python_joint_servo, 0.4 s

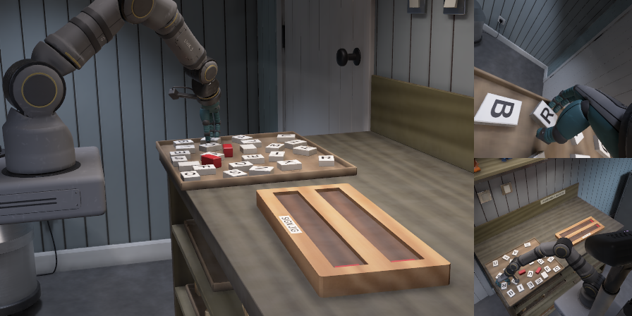R joints -14 45 29 90 -1 17 -33, 468 362 29, 0 -1 -100, 45 89 -1, 41, tips 12 12 104, 18 66 106, 4 66 105. Torso joints 519. Base. Camera 149 -1327 369, 22 95 -23, 97 -23 -3
arm.servo_j([-0.242, 0.784, 0.500, 1.565, -0.017, 0.303, -0.583])
arm.gripper.move(0.041)
arm.move_thumb(0.012, 0.012, 0.104)
arm.move_index(0.018, 0.066, 0.106)
arm.move_middle(0.004, 0.066, 0.105)
torso.move(0.519)
base.move(0.000, 0.000, 0.000)

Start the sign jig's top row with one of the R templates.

arm.servo_j([-0.226, 0.770, 0.509, 1.591, -0.015, 0.293, -0.589])
arm.gripper.move(0.042)
